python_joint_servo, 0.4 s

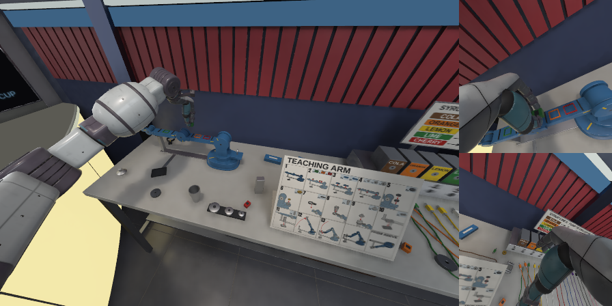R joints 95 105 -55 120 77 -80 48, 490 -620 1255, 0 0 -100, 86 -50 0, 119, tips 21 -14 152, 30 130 154, 6 130 154. L joints 90 39 -54 83 51 -78 31, 900 251 1102, -1 0 -100, -100 4 1, 15, tips 21 -40 153, 30 -75 155, 6 -77 154. Torso joints 500. Base. Head 3 39. Camera 188 5 1479, 78 4 -63, 5 -100 0
right.servo_j([1.650, 1.834, -0.955, 2.101, 1.335, -1.390, 0.830])
right.gripper.move(0.119)
right.move_thumb(0.021, -0.014, 0.152)
right.move_index(0.030, 0.130, 0.154)
right.move_middle(0.006, 0.130, 0.154)
left.servo_j([1.565, 0.684, -0.947, 1.443, 0.891, -1.361, 0.549])
left.gripper.move(0.015)
left.move_thumb(0.021, -0.040, 0.153)
left.move_index(0.030, -0.075, 0.155)
left.move_middle(0.006, -0.077, 0.154)
torso.move(0.500)
base.move(0.000, 0.000, 0.000)
head.move(0.053, 0.681)

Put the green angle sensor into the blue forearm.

right.servo_j([1.648, 1.832, -0.957, 2.101, 1.333, -1.390, 0.830])
right.move_middle(0.006, 0.130, 0.155)
left.servo_j([1.559, 0.727, -0.906, 1.249, 1.018, -1.237, 0.244])
left.gripper.move(0.000)
left.move_thumb(0.024, -0.054, 0.149)
left.move_index(0.029, -0.065, 0.152)
left.move_middle(0.006, -0.074, 0.153)
